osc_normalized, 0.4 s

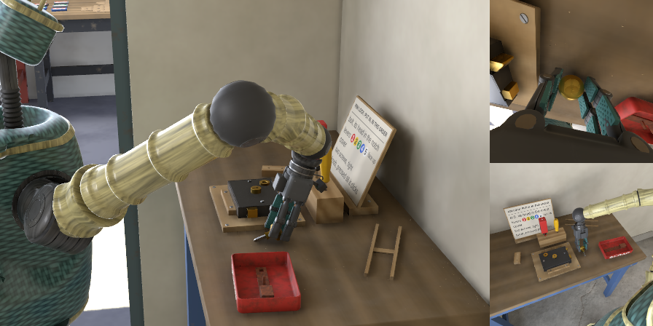R 576 -296 34, -31 14 -94, -39 -92 0, 41. Base. Camera -382 -1690 852, 49 79 -36, 85 -53 0

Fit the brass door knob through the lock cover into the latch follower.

[0.020, 0.020, 0.416, -0.172, -0.407, 0.006, 0.44, 0.000, 0.000, 0.000]
